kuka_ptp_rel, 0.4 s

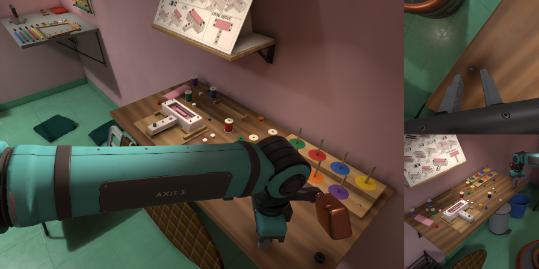R joints 23 -10 116 0 74 19, 505 -187 44, 0 0 -100, 67 74 0, 29. Camera 214 -334 588, 51 59 -63, 74 -67 -3

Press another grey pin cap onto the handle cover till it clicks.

PTP_REL {A1 0.12, A2 0.65, A3 2.14, A4 0.00, A5 -2.78, A6 -0.12}
